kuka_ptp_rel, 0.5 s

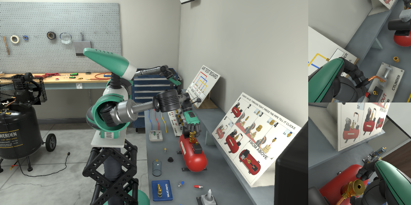R joints 115 18 -114 96 -94 101 -39, 486 -90 206, 0 1 -100, 36 -93 -1, 45, tips 15 17 124, 24 76 126, 6 77 125, -10 40 66, -21 39 59. L joints 85 91 -64 113 101 -68 -7, 443 351 302, 1 0 -100, -87 50 0, 8, tips 16 -35 123, 24 -58 125, 6 -58 125, -10 -43 56, -22 -42 51. Torso joints 299. Base. Camera 184 -1119 818, 6 93 -37, 100 -6 0

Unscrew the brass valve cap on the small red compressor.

R: PTP_REL {A1 -7.95, A2 -8.37, A3 1.06, A4 -31.16, A5 27.75, A6 12.13, A7 43.66}
R: GRIP(45.2)
L: PTP_REL {A1 -0.21, A2 0.02, A3 -0.18, A4 0.05, A5 -0.11, A6 0.28, A7 -0.03}
L: GRIP(0.0)
SET_torso({t1 1.7})
